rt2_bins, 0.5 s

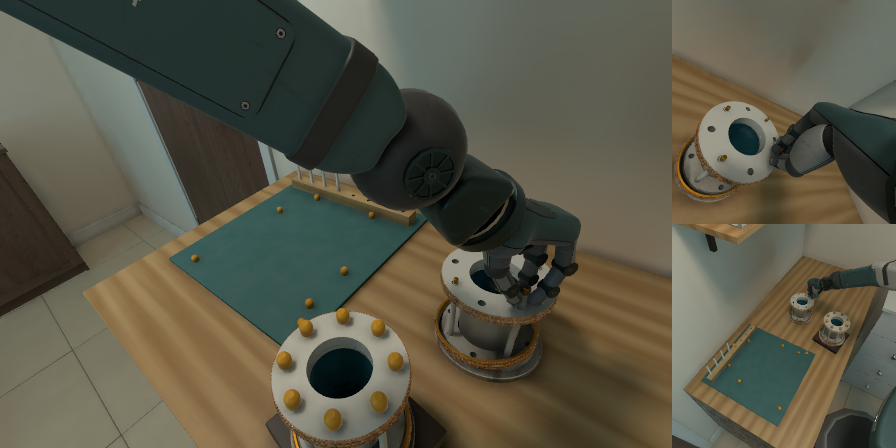R 688 -261 142, 11 -8 -99, 92 -36 13, 0, tips 15 35 124, 21 50 126, 4 51 126. Base. Camera 403 -362 425, 44 70 -57, 79 -61 -13

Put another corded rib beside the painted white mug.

0 128 128 123 128 128 128 255 128 128 128 128 128 128 128 128 128 128 128 128
